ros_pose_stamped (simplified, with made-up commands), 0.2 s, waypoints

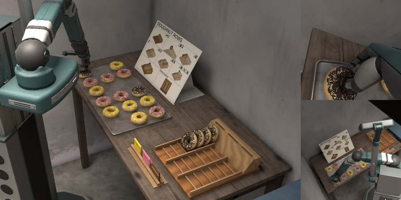R -68 614 807, 1 -5 -100, -18 98 -5, 15, tips 15 26 124, 15 68 126, 6 43 74. Base. Camera 836 -1047 1903, -25 78 -57, 95 31 1
pose: {position: {x: -0.0679, y: 0.6139, z: 0.8073}, orientation: {x: -0.089, y: 0.996, z: -0.026, w: 0.001}}
gripper: {position: 0.0151}
thumb: {thumb_x: 0.0152, thumb_y: 0.0256, thumb_z: 0.1243}
index: {index_x: 0.0152, index_y: 0.0682, index_z: 0.1257}
middle: {middle_x: 0.0062, middle_y: 0.0432, middle_z: 0.0738}
base: {forward: 0.0000, left: 0.0000, turn_left: 0.000}

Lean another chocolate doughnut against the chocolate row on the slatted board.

pose: {position: {x: -0.0679, y: 0.6139, z: 0.8073}, orientation: {x: -0.089, y: 0.996, z: -0.026, w: 0.002}}
gripper: {position: 0.0117}
thumb: {thumb_x: 0.0152, thumb_y: 0.0278, thumb_z: 0.1243}
index: {index_x: 0.0152, index_y: 0.0645, index_z: 0.1256}
middle: {middle_x: 0.0061, middle_y: 0.0434, middle_z: 0.0737}
base: {forward: 0.0000, left: 0.0000, turn_left: 0.001}
